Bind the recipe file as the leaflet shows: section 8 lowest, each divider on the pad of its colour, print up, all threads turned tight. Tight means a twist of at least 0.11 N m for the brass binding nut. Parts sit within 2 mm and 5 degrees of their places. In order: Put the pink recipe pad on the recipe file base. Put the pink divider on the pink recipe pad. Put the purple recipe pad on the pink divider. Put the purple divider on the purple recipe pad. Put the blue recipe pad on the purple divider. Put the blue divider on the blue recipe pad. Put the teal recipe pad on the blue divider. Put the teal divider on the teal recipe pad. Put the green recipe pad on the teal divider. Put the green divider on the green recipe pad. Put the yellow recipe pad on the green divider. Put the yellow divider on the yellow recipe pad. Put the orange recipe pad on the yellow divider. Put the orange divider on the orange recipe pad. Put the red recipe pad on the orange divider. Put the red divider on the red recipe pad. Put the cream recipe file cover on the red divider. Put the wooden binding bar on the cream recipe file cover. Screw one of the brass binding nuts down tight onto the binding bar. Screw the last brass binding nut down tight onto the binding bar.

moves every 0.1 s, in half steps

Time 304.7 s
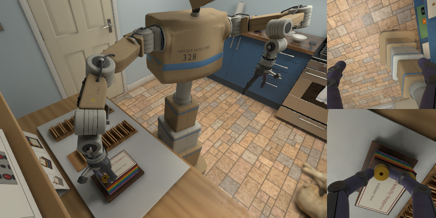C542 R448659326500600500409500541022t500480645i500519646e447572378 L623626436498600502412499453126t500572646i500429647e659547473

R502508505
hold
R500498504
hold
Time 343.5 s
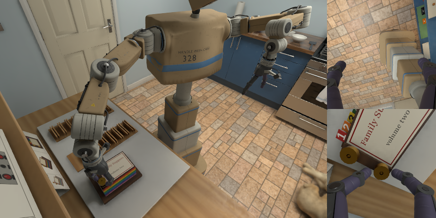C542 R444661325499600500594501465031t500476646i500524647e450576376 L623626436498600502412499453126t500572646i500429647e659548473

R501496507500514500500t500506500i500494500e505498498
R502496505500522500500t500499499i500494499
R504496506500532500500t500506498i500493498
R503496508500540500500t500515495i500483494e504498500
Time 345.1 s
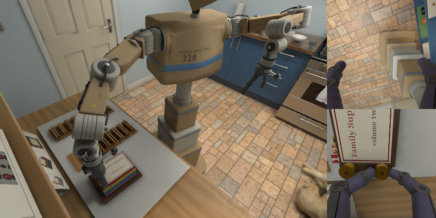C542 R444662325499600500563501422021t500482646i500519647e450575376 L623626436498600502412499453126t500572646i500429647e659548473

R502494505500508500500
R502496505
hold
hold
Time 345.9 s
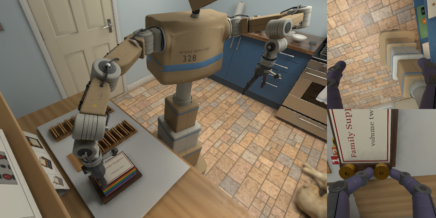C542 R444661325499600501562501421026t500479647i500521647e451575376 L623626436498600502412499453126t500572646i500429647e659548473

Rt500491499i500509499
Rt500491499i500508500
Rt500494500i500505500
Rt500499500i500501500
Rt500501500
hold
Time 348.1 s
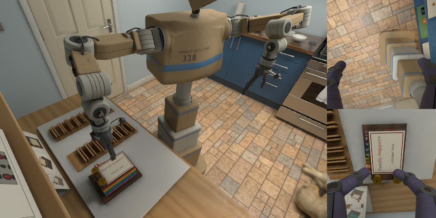C542 R450642345499600501561501421040t500471646i500528647e428561391 L623626436498600502412499453126t500572646i500429647e659548473

hold
hold
hold
hold
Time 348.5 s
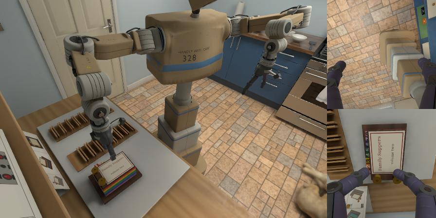C542 R450642344499600501561501421040t500471646i500528647e428561391 L623626436498600502412499453126t500572646i500429647e659548473

done
